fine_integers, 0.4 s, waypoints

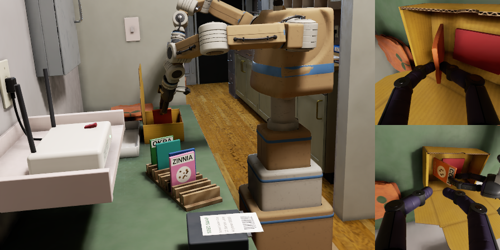R 438 -135 220, 22 31 -93, -6 95 30, 15, tips 0 -16 146, 0 16 147. L 495 -32 96, 23 -57 -79, 0 81 -59, 4, tips 0 11 147, 0 -9 147. Base. Camera 513 1606 484, -7 -96 -27, -99 9 -6
43757,-13512,22032,-352,28789,4550,1534,0,-1601,14606,0,1593,14654,49535,-3172,9618,-1004,27720,-9041,360,0,1105,14719,0,-914,14749,0,0,0

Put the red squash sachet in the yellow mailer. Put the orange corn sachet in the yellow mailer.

43778,-13444,22020,-357,28785,4553,1619,0,-1598,14610,0,1588,14649,49505,-1020,6328,-1083,27347,-9986,0,0,361,14438,0,100,14351,-9,-81,-6
